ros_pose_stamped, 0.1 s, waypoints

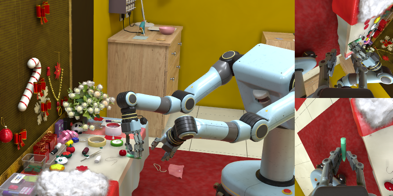R 770 -116 112, 2 36 -93, 40 -86 -32, 14. L 756 24 181, -9 -72 -69, 59 -60 55, 44. Camera 1718 1274 883, -56 -78 -30, -82 57 4
right_pose: {position: {x: 0.7704, y: -0.1160, z: 0.1118}, orientation: {x: -0.963, y: -0.197, z: -0.049, w: 0.179}}
right_gripper: {position: 0.0144}
left_pose: {position: {x: 0.7558, y: 0.0237, z: 0.1807}, orientation: {x: 0.879, y: 0.269, z: -0.160, w: 0.360}}
left_gripper: {position: 0.0440}

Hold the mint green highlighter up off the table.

right_pose: {position: {x: 0.7679, y: -0.1116, z: 0.1118}, orientation: {x: -0.951, y: -0.246, z: -0.056, w: 0.180}}
right_gripper: {position: 0.0000}
left_pose: {position: {x: 0.7549, y: 0.0239, z: 0.1799}, orientation: {x: 0.878, y: 0.267, z: -0.159, w: 0.365}}
